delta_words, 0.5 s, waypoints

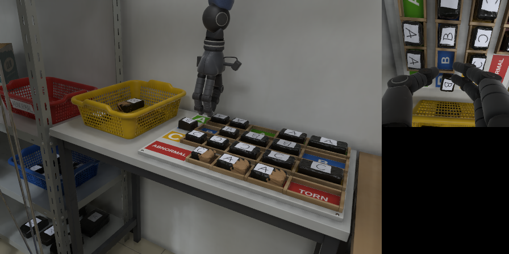R 73 307 885, 0 100 0, -49 0 -87, 26, tips 0 -25 176, 15 24 178, -15 24 178. Base. Camera 398, 2 39 92, 100 -5 0

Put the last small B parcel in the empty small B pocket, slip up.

R left 64 down 10 away 21 cw 7 open 24t500488500i500511500m500512500 B500500500
